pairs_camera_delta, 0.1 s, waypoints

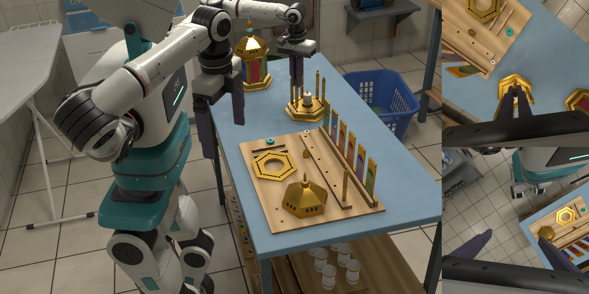R 8 -25 1035, 10 81 58, 49 -55 67, 128. L 278 -236 1706, 10 81 58, -82 -26 51, 10. Base. Camera 982, -10 -81 -58

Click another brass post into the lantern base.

R: position x=+0 y=+0 z=+0 | L: position x=+1 y=+4 z=+2 rotation rx=+0.2 ry=+0.0 rz=-0.1 grip=-10 | base forward=+0 left=+0 turn_left=+0.0
